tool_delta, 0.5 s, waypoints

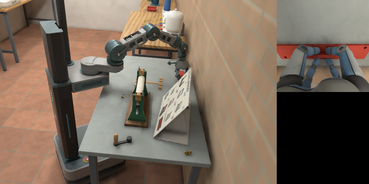R 392 900 1582, 16 99 -2, 75 -11 65, 32, tips 0 -26 157, 25 0 157, 0 26 157, -26 0 158. Base. Camera 1693, 3 55 83, 100 -5 0

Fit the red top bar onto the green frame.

R500500501500500500474t500517493i477500490m500476489r524500489 B500500500
